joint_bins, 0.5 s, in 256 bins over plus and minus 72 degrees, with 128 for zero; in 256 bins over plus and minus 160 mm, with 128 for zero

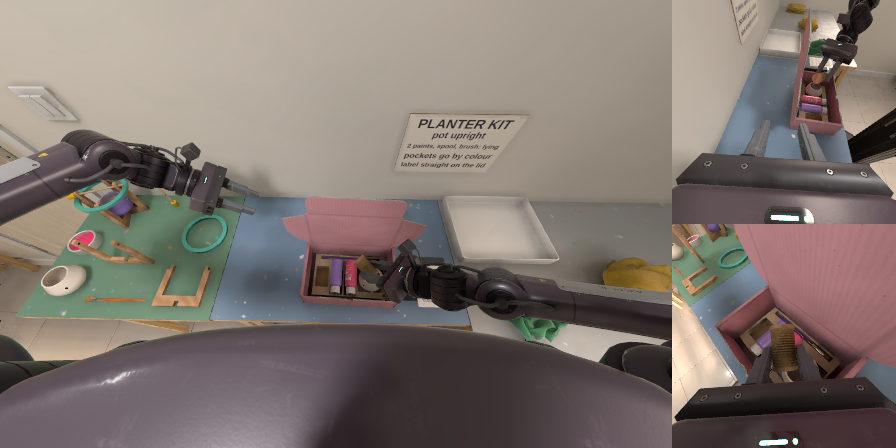R joints 56 77 -109 137 -2 -22 63, 330 -89 119, 42 60 -68, 75 -65 -12, 35. L joints 92 76 -105 103 -44 44 41, 462 211 239, 2 -82 -57, -100 -3 -1, 40. Torso joints 768. Base. Head 0 58. Camera 122 0 685, 53 0 -85, 0 -100 0

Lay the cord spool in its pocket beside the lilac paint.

110 80 154 123 95 53 195 71 129 128 128 128 128 128 128 92 128 128 128 128 128 128
